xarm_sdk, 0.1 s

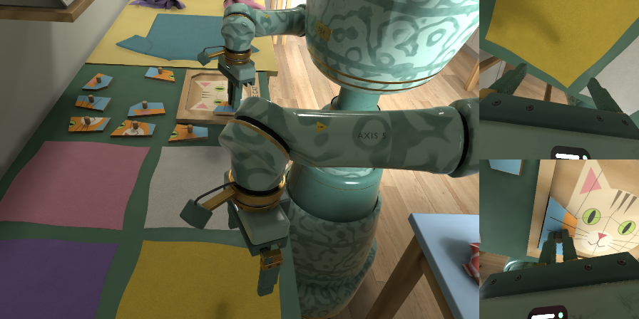R 280 -147 799, 1 -1 -100, 18 -98 1, 12. L 438 351 864, -1 0 -100, 0 -100 0, 110. Base. Camera 581 631 1307, -30 -70 -65, -94 35 5
right.set_servo_cartesian([279.7, -146.7, 799.1, 179.3, -0.3, 10.2])
right.set_gripper_position(91)
left.set_servo_cartesian([437.6, 351.3, 864.1, -179.7, 0.3, -0.1])
left.set_gripper_position(850)
base.move(0.0, 0.0, 0.0)

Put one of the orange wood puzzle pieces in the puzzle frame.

right.set_servo_cartesian([279.5, -146.4, 797.8, 179.3, -0.3, 10.2])
right.set_gripper_position(59)
